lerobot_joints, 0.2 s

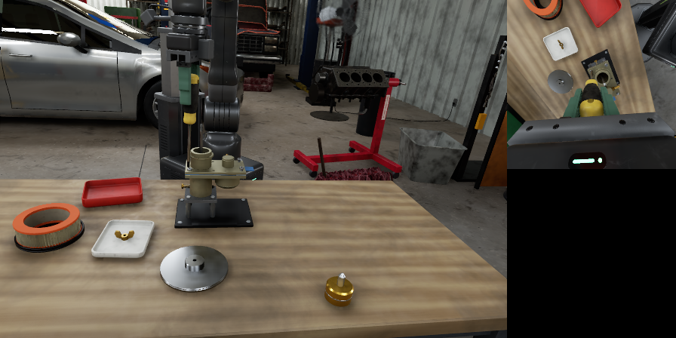R joints 47 18 73 0 89 107, 318 -369 291, 0 0 -100, -45 89 0, 32. Torso joints 385. Base. Camera 863 -846 439, -56 73 -39, 77 63 7
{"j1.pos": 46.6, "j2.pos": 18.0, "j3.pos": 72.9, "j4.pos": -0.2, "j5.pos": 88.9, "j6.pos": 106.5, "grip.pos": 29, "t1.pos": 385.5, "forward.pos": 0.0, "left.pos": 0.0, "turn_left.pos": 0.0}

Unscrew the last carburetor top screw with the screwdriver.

{"j1.pos": 46.6, "j2.pos": 18.0, "j3.pos": 72.4, "j4.pos": -0.2, "j5.pos": 89.7, "j6.pos": 106.2, "grip.pos": 20, "t1.pos": 385.1, "forward.pos": 0.1, "left.pos": 0.1, "turn_left.pos": 0.0}
